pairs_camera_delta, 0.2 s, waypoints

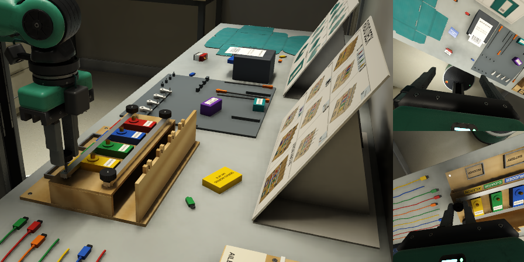R -207 34 694, -3 90 43, 40 -38 83, 24. L 31 -503 1320, -4 90 43, 0 43 -90, 110. Base. Camera 431, 3 -90 -43

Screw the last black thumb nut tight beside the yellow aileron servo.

R: position x=+0 y=-1 z=+0 rotation rx=+0.0 ry=+0.1 rz=+0.0 grip=-24 | L: position x=+0 y=+0 z=+0 rotation rx=-0.1 ry=+0.0 rz=+0.0 | base forward=+0 left=+0 turn_left=+0.0
